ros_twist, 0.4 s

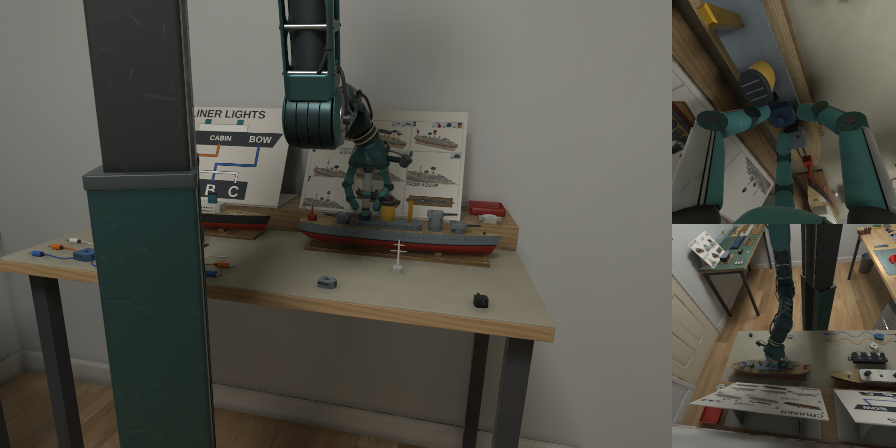R 298 317 107, 0 8 -100, -99 -14 -1, 37, tips 0 -27 152, 22 13 152, -24 14 152. Base. Camera -54 -598 322, 28 92 -26, 96 -29 2

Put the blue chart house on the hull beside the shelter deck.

twist: {linear: {x: -0.075, y: 0.046, z: 0.095}, angular: {x: 0.57, y: -0.29, z: -0.12}}
gripper: {position: 0.038}
thumb: {thumb_x: 0.000, thumb_y: -0.001, thumb_z: 0.002}
index: {index_x: 0.000, index_y: 0.000, index_z: 0.000}
middle: {middle_x: 0.000, middle_y: 0.000, middle_z: 0.000}
cmd_vel: {linear: {x: 0.000, y: 0.000}, angular: {z: 0.000}}
